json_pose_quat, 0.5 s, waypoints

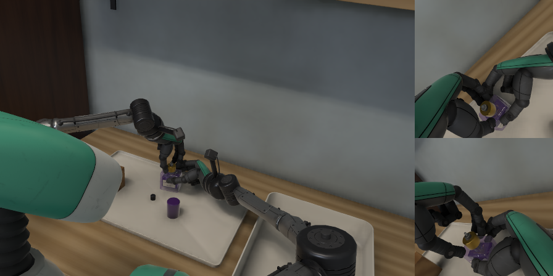R 678 -71 53, 1 91 -42, 100 -2 0, 34, tips 15 21 124, 24 70 125, 5 70 126, -10 43 56, -22 42 51. L 676 -61 85, -1 0 -100, -93 36 1, 30, tips 16 -25 124, 24 -70 125, 6 -69 125, -9 -40 60, -21 -39 54. Base. Camera -111 -278 638, 87 13 -48, 19 -98 9
{"right": {"position": [0.678, -0.071, 0.053], "rotation": [0.380, -0.600, -0.590, -0.385], "gripper": 0.034, "thumb": [0.015, 0.021, 0.124], "index": [0.024, 0.070, 0.125], "middle": [0.005, 0.070, 0.126], "ring": [-0.010, 0.043, 0.056], "little": [-0.022, 0.042, 0.051]}, "left": {"position": [0.676, -0.061, 0.085], "rotation": [0.007, 0.564, -0.826, -0.003], "gripper": 0.030, "thumb": [0.016, -0.025, 0.124], "index": [0.024, -0.070, 0.125], "middle": [0.006, -0.069, 0.125], "ring": [-0.009, -0.040, 0.060], "little": [-0.021, -0.039, 0.054]}, "base": [0.000, 0.000, 0.000]}

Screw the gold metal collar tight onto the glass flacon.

{"right": {"position": [0.678, -0.071, 0.051], "gripper": 0.020, "thumb": [0.014, 0.048, 0.116], "index": [0.023, 0.056, 0.122], "middle": [0.005, 0.058, 0.122]}, "left": {"position": [0.676, -0.062, 0.086], "rotation": [0.003, 0.858, -0.513, -0.002], "gripper": 0.019, "thumb": [0.015, -0.028, 0.125], "index": [0.024, -0.063, 0.125], "middle": [0.007, -0.063, 0.125], "ring": [-0.010, -0.040, 0.066], "little": [-0.021, -0.039, 0.060]}}
